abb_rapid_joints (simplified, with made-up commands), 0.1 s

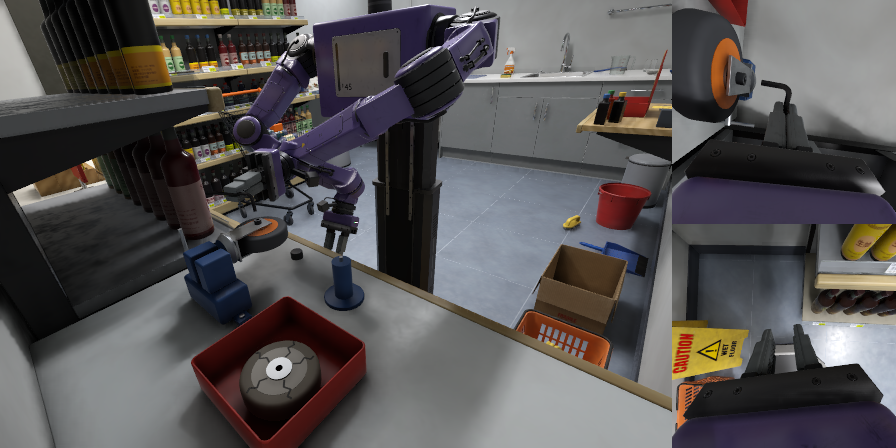R joints 48 20 64 107 -21 96 78, 306 -19 746, 50 2 -87, 11 -99 4, 28. L joints 81 10 65 94 -51 125 162, 593 14 1050, 98 22 0, 0 0 100, 6. Torso joints 842. Base. Camera 912 505 1252, -69 -57 -45, -60 79 -8
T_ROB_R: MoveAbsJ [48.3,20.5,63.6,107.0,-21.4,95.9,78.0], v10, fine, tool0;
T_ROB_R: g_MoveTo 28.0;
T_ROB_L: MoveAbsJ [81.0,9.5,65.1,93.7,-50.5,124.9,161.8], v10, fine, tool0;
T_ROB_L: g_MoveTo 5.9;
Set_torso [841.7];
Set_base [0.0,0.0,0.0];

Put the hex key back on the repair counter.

T_ROB_R: MoveAbsJ [48.3,20.4,63.6,107.0,-21.4,95.9,78.0], v10, fine, tool0;
T_ROB_L: MoveAbsJ [82.9,12.2,66.0,97.2,-48.1,123.6,159.3], v150, fine, tool0;
T_ROB_L: g_MoveTo 0.0;
Set_base [-0.1,0.0,0.0];
